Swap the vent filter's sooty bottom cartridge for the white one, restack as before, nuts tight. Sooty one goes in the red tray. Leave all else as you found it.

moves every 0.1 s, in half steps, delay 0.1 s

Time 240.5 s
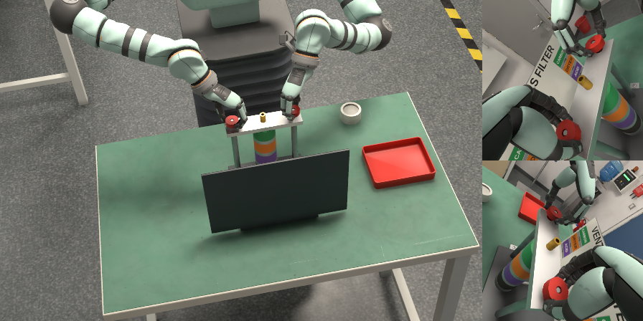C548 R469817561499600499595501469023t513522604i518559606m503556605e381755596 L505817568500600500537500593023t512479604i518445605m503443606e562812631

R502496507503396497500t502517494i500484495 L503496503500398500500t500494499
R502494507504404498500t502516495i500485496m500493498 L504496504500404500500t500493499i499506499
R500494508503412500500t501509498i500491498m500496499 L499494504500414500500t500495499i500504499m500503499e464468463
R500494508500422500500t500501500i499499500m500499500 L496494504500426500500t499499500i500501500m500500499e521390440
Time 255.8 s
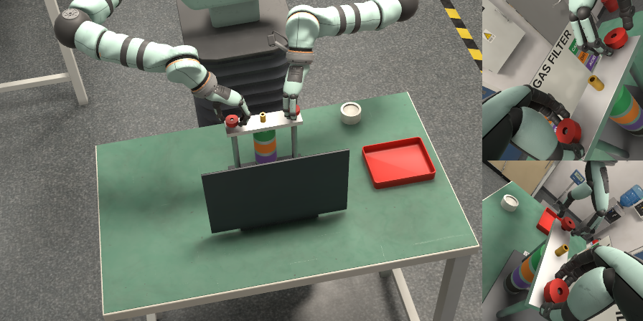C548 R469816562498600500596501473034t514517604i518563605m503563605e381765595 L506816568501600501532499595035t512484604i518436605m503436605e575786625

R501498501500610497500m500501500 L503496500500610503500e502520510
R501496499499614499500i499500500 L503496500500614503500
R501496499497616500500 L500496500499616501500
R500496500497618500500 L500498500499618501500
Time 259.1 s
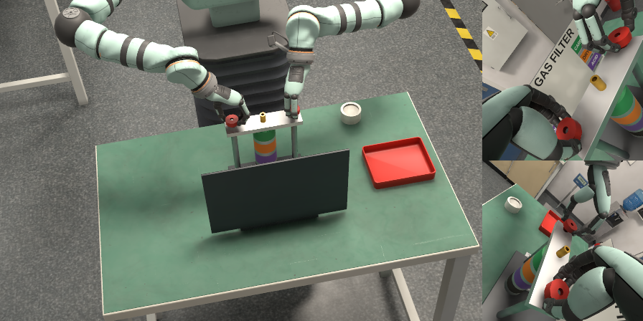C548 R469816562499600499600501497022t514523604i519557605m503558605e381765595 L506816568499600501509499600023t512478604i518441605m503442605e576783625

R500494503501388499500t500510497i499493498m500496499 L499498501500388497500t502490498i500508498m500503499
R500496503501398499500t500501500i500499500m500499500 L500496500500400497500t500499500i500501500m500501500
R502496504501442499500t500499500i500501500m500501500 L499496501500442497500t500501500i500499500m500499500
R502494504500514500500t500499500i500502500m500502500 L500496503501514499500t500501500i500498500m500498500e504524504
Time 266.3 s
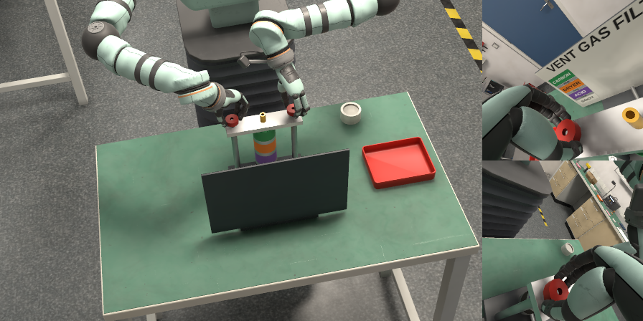C548 R469816562500600500580500560027t514520604i519559605m503560605e396771590 L505816567500600500446500584027t512480604i518441605m504440605e562770614

R502496504499612501500t500495500i500505500m500504500 L503498506500612500500t500505500i500495500m500496500
R500496503499616499500t499495500 L503498503499616501500m500496500
R501496501499614499500i499502500 L503498500499614501500i500497500
R501496501500608497500 L503498500499608501500i499500500m500499500
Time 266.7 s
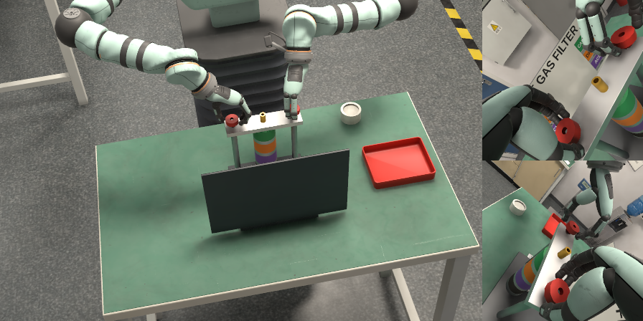C548 R469816562498600500598502481035t514516604i519564605m503564605e382765595 L506816568500600501525499597035t512484604i518436605m504436605e575784625

R501496501500604497500 L503498500499604501500
R500498500499608499500 L501498501500608500500e489518497
R501498499497614500500 L500496500500614500500
R501496499497618500500 L500496500500618500500i501500500
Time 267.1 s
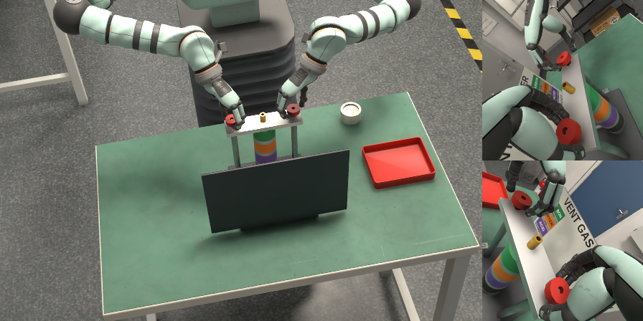C548 R469816562500600501554501416037t513515604i518564605m503564605e383755595 L506816568501600500588499548036t512485604i517436605m504435606e578788628

R500496500499618501500 L501496501500618500500
R500494500499610501500 L500496503500608500500
R500494503497596503500t500502500m500499500 L497496503500596500500t501499500m500502499
R499494504497562503500t500506500i500496500m500496500 L497496503500562500500t501495500i500504500m500505499
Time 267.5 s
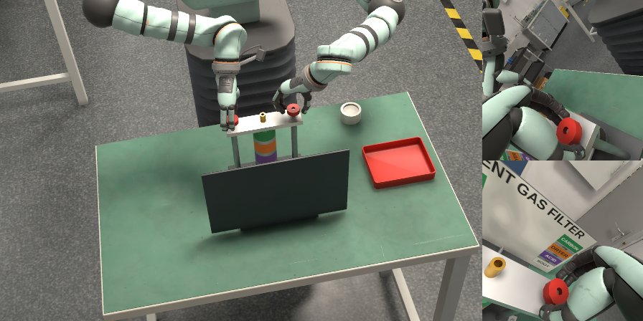C548 R469816561501600500474501404037t513515604i518564605m503564605e402748590 L507816568500600500594500467036t512485604i518436605m504435605e566785619

Lm500505500
R499496504501502501500i500496500m500496500 L499496504499500499500t500496500i500504500m500504500
R500498503501494501500t499503500i500496500m500496500 L499496504499492499500t500501500i499500500m500499500
R499498501500472500500t500504499i500497500m500499500 L499498504500472500500t500495499i500503500m500501500
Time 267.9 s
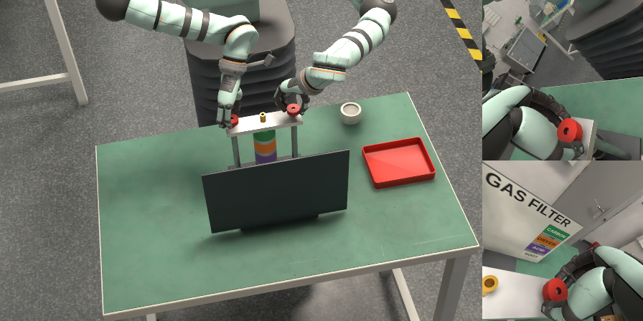C548 R469815562500600500457500410028t513520604i518561605m503560605e410744591 L506815568500600500587500451028t513481604i518440605m504441605e561783616

R499498501500444500500t501512497i500493499m501497499 L499498501500444500500t501488497i500507498m500503499
R499498504500416500500t501519494i500489497m501495498 L500496503500416500500t502481495i500511497m500506498
R499498504500394500500i500488497e401546514 L499496504500394500500t502481495i499511497e562524545
R497496503500384500500t500519494i499488496m500493498 L497496503500384500500t503481495i499512497m500506499
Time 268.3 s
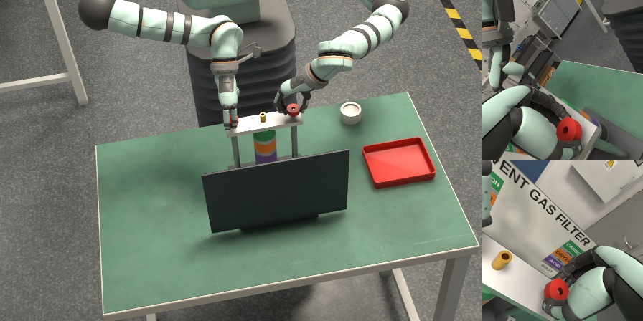C548 R470816562500600500505500400023t514523604i518558605m503559605e399749591 L507816568501600500600499498024t512479604i518442605m503442604e569786621

R496496502501382499500t500518495i499488497 L497496503499382501500
R496496502501386499500 L497496503499388501500e527490520
R497498500500392497500 L499496501499394501500i499512497
R499498499501394499500e487548502 L497496500500394500500
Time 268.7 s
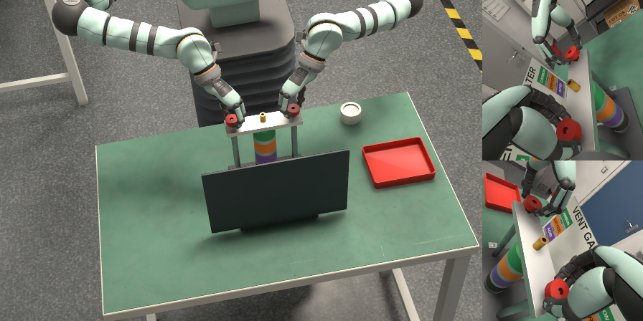C548 R469815562499600500573501432022t514524604i518558605m503559605e382756595 L506816568501600500573499568024t512479604i518442605m503442605e579786629

R497496500500390500500t499516495i500490497 L499496499500388500500
R499496499501384499500t499514496i500491498m501494499 L500496500500384500500
R500496500503380497500t498512497i499492498m501495499 L500498500500382500500
R501496501503386497500t499507498i499495499m500497499 L500496500500386500500t501490498i499507499m500504499
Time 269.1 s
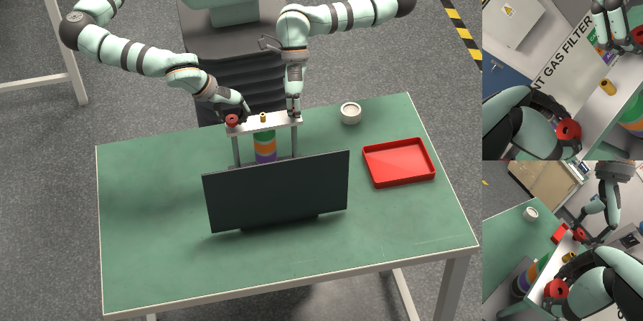C548 R468815562499600499598501519022t515523604i518558605m503559605e383767594 L506816568499600501488499599023t512478604i518442605m503442605e574780623

R503496503501398499500t500501500i500499500m500499500 L503496500499398499500t500499500i500501500m500501500
R503496503500440500500t500499500i500501500m500501500 L503496500500442497500t500501500i500499500m500499500
R502496504500514500500t499499500i500501500m500502500 L501496501500514497500t500501500i500498500m500498500
R503498506500574503500t499498500i500502500m500503500 L502496504501572499500t500501500i500497500m500497500
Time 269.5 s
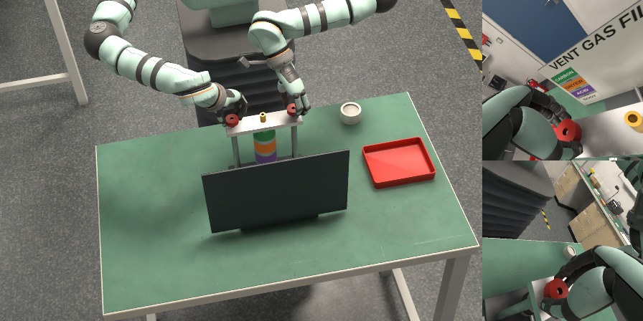C548 R469815561500600500574500567026t516521605i518560605m503560605e398771589 L506815567500600500438500579026t512481604i518441605m503441605e561768613

R503496506499602501500t499498500i500502500m500503500 L502498507500602500500t500502500i500497500m500497500
R503496503500614500500t499494500i500505500m500504500 L503498506500614500500t500505500i500496500m500496500
R503496503500616497500t499494500i500504500 L503496503500616500500t500504500e555552552
R500496503500612497500t499496500i500502500m500501500 L503496500499614501500
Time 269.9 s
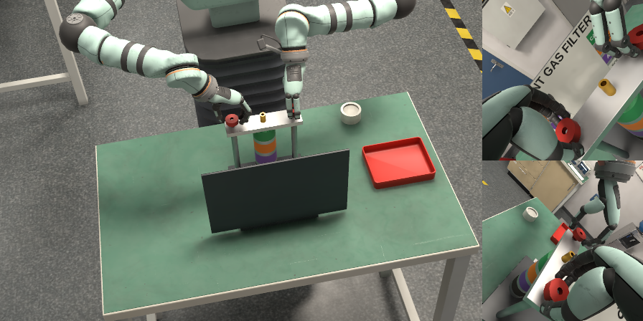C548 R469816562498600500600502496034t514517605i518564605m503564605e383768594 L506815568500600501509499600034t512484605i518437605m503437605e573781622

R500496503500606497500t499498500 L503498500499610501500
R501498501499604499500 L503498500499606501500
R503498500500610500500t499500500 L503498500499610501500t501500500
R501496499499616499500 L500496500500614500500e465514476
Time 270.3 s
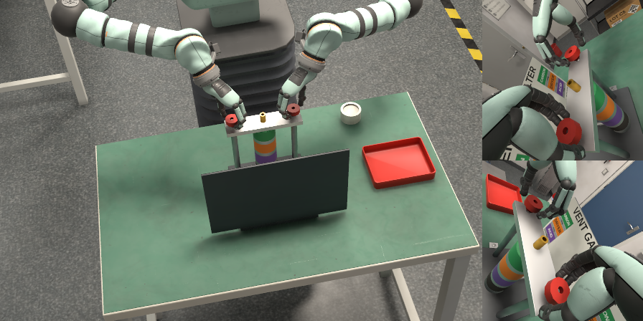C548 R469816562499600501566501425037t513514605i518565605m503564605e381758595 L506815568501600500579499561036t512485604i518436605m503436605e579786629

R501494499497618500500 L500496500500616500500
R500494500499618501500t500503500i500497500m500497500 L499496501500616503500t500497500i500503500m500503500
R500494500499606501500t500505500i500495500m500495500e609450487 L499496504500606503500t500495500i500505500m500505500
R500496503497588503500t500505500i500495500m500495500 L499496504500588500500t500495500i500505500m500505500
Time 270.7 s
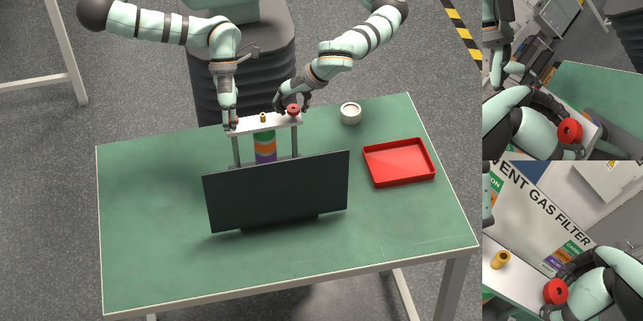C548 R469816562501600501486501401034t513516605i518563605m503563605e398751591 L506816568499600500598501479033t513484604i518438605m503437605e569787621

R499494504499552501500t500505500i500495500m500495500 L499494504499552499500t500496500i500504500m500505500
R499496504500518503500t500505499i500496499m500498499 L499496504499518499500t500496499m500501499
R497496503500504503500t501512497i499493498m500497498 Lt501489497i499508498m501503498
Rt501514496i499491497m501496498 Lt501482495i499512497m501505498
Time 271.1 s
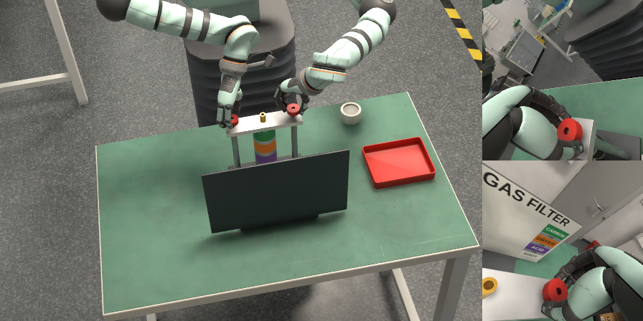C548 R469815562500600500455500411026t513520605i518559605m503558605e411744591 L506815568499600500586500448026t513480604i518441606m503441605e560783615

R500496503500500500500i499492498 Lt501485496i499510497
R500496503500494500500t501517495i500489497m500495499 L497496503500494500500t501489497i500508498m500503499
R500496503500462500500 L497496503500462500500
R500496503501428499500i499488497 L499498504499428499500
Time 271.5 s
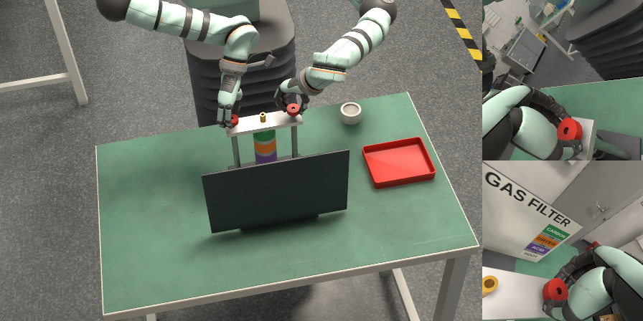C548 R469815562500600500460500408023t513521604i518558605m503557604e411744591 L506815568500600500589500454024t513479604i518442605m503442604e560783616

R500498503501404499500t502518495 L499498504499404499500m500502500
R500498503500390500500i499487497 L497498503500388500500t502487497
R499498504500382500500m501495499 L499496501500382503500t503485496i499509497m500503499e554510542
R499498504501382499500t503519494 L499496501500384503500t503483495i499510497m500504499
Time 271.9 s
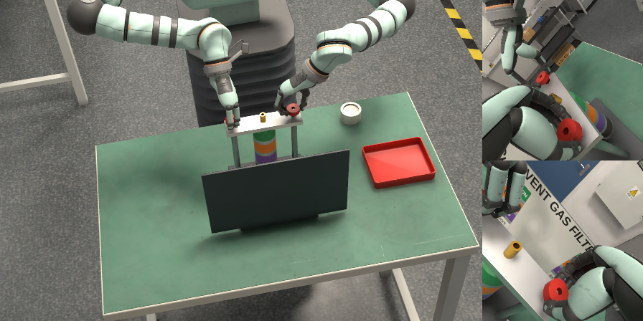C548 R469815562499600500533500405023t512522604i517558605m503557605e392753592 L506815568501600500596499527024t512479604i518442605m503442605e574786624

R500498503501388499500 L500498503499390501500t503482495
R500498503500394500500 L500496503499394501500
R500498503500392500500e496552499 L499496501500392500500t504482495i499511497
R500496503500386500500 L499496501500386500500
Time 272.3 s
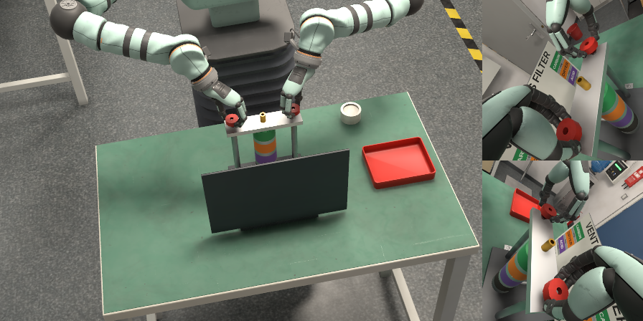C548 R469815562499600500592501461023t513522604i518558605m503557605e380759596 L506815568500600500545500589023t511478604i518442605m503442605e579784628

R500496503500380500500 L499494501500382500500
R502494504501380499500 L500494500500382500500
R500494506501390499500 L500492500500392497500
R500494506499402499500 L501490501500404497500
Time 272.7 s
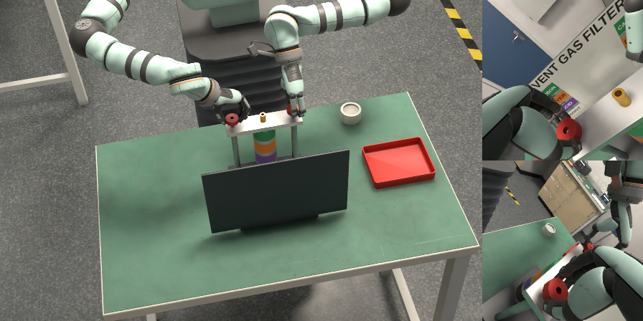C548 R469815561500600501589500545023t513522604i518558605m503557605e389771592 L506815568498600500461499592023t512478604i517442605m503442605e569775619

R502494504499434501500 L501490501500436497500
R502494504497472503500 L501492501500474497500
L502494504500494497500
Lt503484495
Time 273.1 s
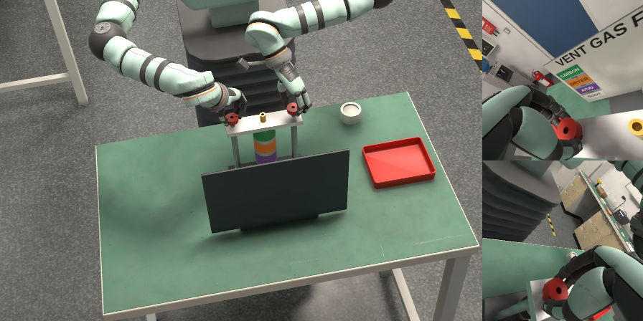C548 R469814562501600500565500576023t513522604i518558605m503557605e400771589 L506815568499600499429500571023t513478604i517442605m503442605e559764613

Lt502489497i500508498m500502499
hold
hold
hold
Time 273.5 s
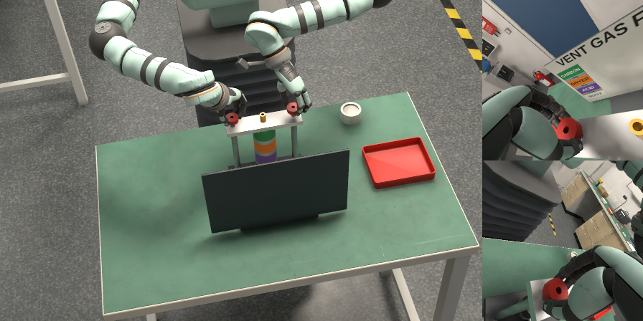C548 R469814561500600500565500576023t513522604i518558605m503557605e401771589 L506814568500600500429500571024t514478604i518441605m503442605e558764612

R502498504
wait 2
R502490504 L500490503
R500482506t501516495i500488496 L500482503t501491498
R500476506t501515496i500489497m500496499 L500478503t500492498i500507498m501502500e500498500
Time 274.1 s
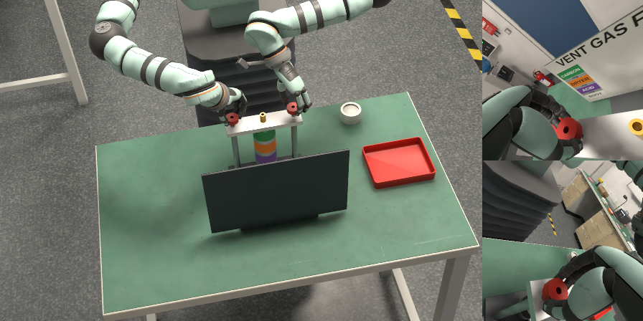C548 R469814562500600499565500576023t513522604i518558605m503557605e401771589 L506814568500600500429500571024t514478604i518441605m503442605e558763612

R497474506500502500500t501514496 L504476504m501501500
R480474506500514500500i499491497m500497499 L519474509500506500500t500492498i499506499
R458476507500528500500t502514497 L539474517500512500500t501493498
R432488508500544500500t502513497 L563488529500520500500i499506499
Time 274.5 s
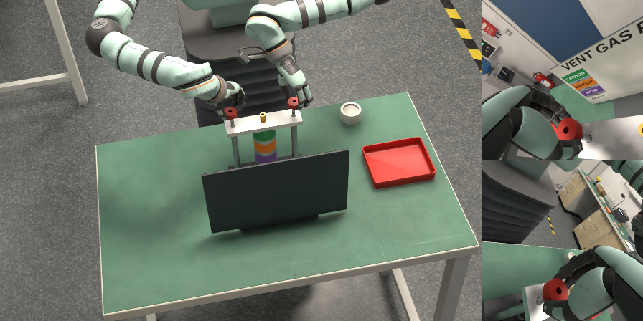C548 R467809562500600499569500573023t512521604i518558605m503557605e398768589 L508809568500600500431500572024t513479604i518441605m503442605e560761613

R415504511501560499500i499491498 L582506539500528500500t501491498i500507498m500502499e596546558
R423534515501566499500 L575538537500532500500t501490498i500508498m500503499
R441560516501566501500e415518552 L556568534500532500500t501489497
R465582514501562501500t501512497e439522544 L532588527500528500500t501488497i499509498m500503499
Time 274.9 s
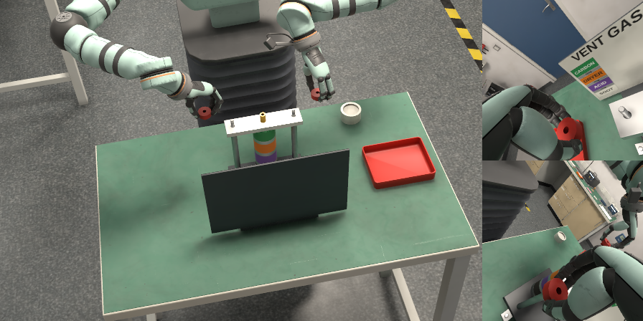C548 R451811564500600499592500539024t513521604i518558605m503557605e375769598 L523812575500600500446500584024t513479604i518441605m503442605e579770625

R483598515500556500500e460530534 L515600519501524499500
R491606516500554500500 L505604515501522499500t501490498i499508498
R492604514500554500500 L502602516500522500500t501489498i500509498
R493604516499554499500 L502602518499524501500
